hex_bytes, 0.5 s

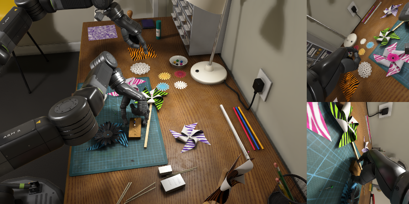R -64 683 645, 0 79 -62, 100 0 0, 32, tips 15 15 124, 15 79 125, 6 44 74, -10 40 66, -22 39 59. L -89 585 962, 0 100 0, -98 0 22, 0, tips 33 -78 94, 29 -110 121, 5 -41 64, -10 -38 59, -22 -38 55. Camera 1454, 0 68 74, 100 0 0

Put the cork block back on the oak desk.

8147FB81C800800800BFA7FD84A8018007BE800800800800800800800800800800800800800800800800FFF800800800800800800800800800800800800800800800
